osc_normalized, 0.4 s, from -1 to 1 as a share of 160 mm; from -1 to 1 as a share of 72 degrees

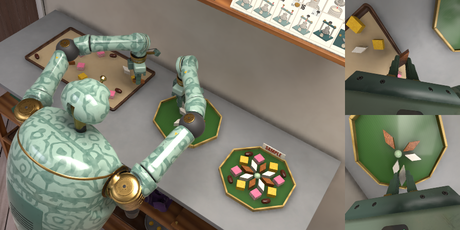R 663 -69 93, -1 1 -100, -99 -11 1, 18. L 637 160 92, -1 1 -100, -62 -78 0, 18. Base. Camera -373 -739 1377, 55 38 -74, 63 -77 8

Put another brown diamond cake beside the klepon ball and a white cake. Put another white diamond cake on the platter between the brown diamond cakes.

[0.000, 0.000, 0.000, 0.000, 0.000, 0.000, 0.71, 0.000, 0.000, 0.000, 0.000, 0.000, 0.000, 0.71, -0.016, -0.213, -0.061]
